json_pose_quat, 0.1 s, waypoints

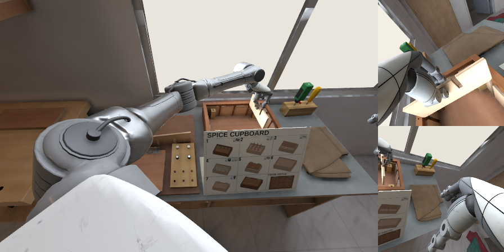R 605 -154 407, 0 0 -100, 100 0 0, 104, tips 9 -10 133, 25 112 135, 7 113 135, -11 113 131. L 831 165 168, 2 -13 -99, -69 72 -10, 2, tips 17 -40 134, 26 -58 136, 7 -58 135, -11 -46 61. Base. Head 41 48. Camera 117 51 702, 50 44 -75, 65 -76 0
{"right": {"position": [0.605, -0.154, 0.407], "rotation": [0.000, -0.707, -0.707, 0.001], "gripper": 0.104, "thumb": [0.009, -0.010, 0.133], "index": [0.025, 0.112, 0.135], "middle": [0.007, 0.113, 0.135], "ring": [-0.011, 0.113, 0.131]}, "left": {"position": [0.831, 0.165, 0.168], "rotation": [0.016, 0.370, -0.927, 0.062], "gripper": 0.002, "thumb": [0.017, -0.040, 0.134], "index": [0.026, -0.058, 0.136], "middle": [0.007, -0.058, 0.135], "ring": [-0.011, -0.046, 0.061]}, "base": [0.000, 0.000, 0.000], "head": [0.714, 0.839]}

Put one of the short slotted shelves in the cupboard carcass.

{"left": {"position": [0.831, 0.166, 0.161], "rotation": [0.003, 0.370, -0.927, 0.058], "gripper": 0.000, "thumb": [0.025, -0.090, 0.102], "index": [0.017, -0.027, 0.118], "middle": [0.004, -0.034, 0.118], "ring": [-0.011, -0.045, 0.062]}, "base": [0.000, 0.000, -0.001], "head": [0.710, 0.839]}
